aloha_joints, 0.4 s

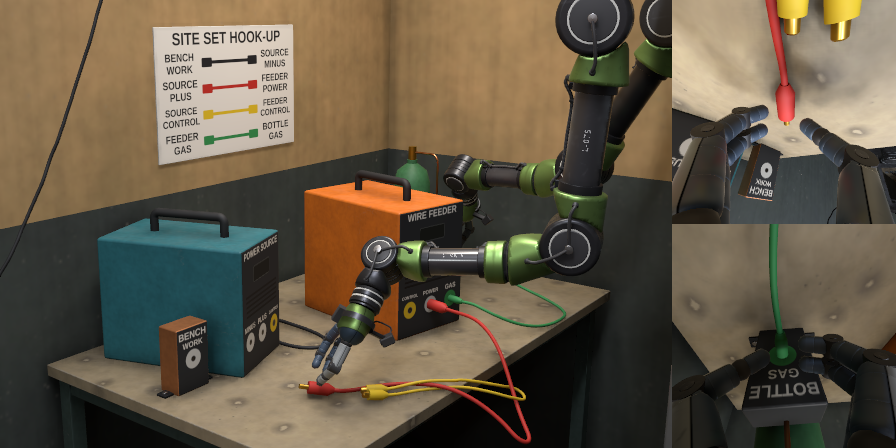R joints 8 24 62 -38 -72 -87, 652 -356 87, 21 3 -98, -2 100 3, 27, tips 0 -23 130, 12 22 130, -12 22 130. L joints 18 -4 89 -43 -76 -50, 479 434 53, 46 22 -86, -60 79 -12, 34, tips 0 26 145, 12 -25 147, -12 -25 147. Torso joints 754. Base. Camera -479 1659 712, 59 -77 -24, -80 -60 0
[0.310, -0.063, 1.549, -0.744, -1.326, -0.880, 0.27, 0.000, 0.026, 0.145, 0.012, -0.025, 0.147, -0.012, -0.025, 0.147, 0.135, 0.417, 1.088, -0.668, -1.258, -1.516, 0.22, 0.000, -0.023, 0.130, 0.012, 0.022, 0.130, -0.012, 0.022, 0.130, 0.754, 0.000, 0.000, 0.000]

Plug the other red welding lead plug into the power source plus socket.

[0.287, -0.009, 1.399, -0.765, -1.332, -0.732, 0.27, 0.000, 0.026, 0.145, 0.012, -0.025, 0.147, -0.012, -0.025, 0.147, 0.136, 0.416, 1.090, -0.668, -1.258, -1.517, 0.22, 0.000, -0.022, 0.129, 0.012, 0.022, 0.130, -0.012, 0.023, 0.131, 0.754, 0.000, 0.000, 0.000]
